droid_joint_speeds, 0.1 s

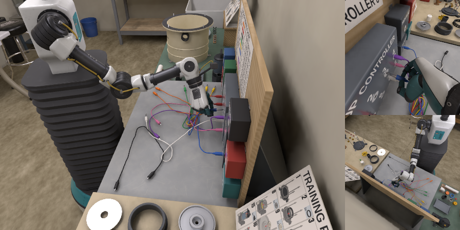R joints 36 1 71 -29 -89 116, 606 -335 914, 53 7 -85, -29 -92 -26, 2, tips 18 34 106, 19 56 109, 6 45 63, -10 43 55, -22 42 51. Torso joints 379. Base. Camera 340 -1115 1583, 9 76 -64, 99 -16 -5

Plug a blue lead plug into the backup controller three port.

[0.01, -0.01, 0.02, -0.01, -0.03, -0.01, 1.00, 0.000, 0.000, 0.000, 0.000, 0.000, 0.000, 0.000, 0.000, 0.000, 0.000, 0.000, 0.000, 0.000, 0.000, 0.000, 0.000, 0.000, 0.000, 0.00]
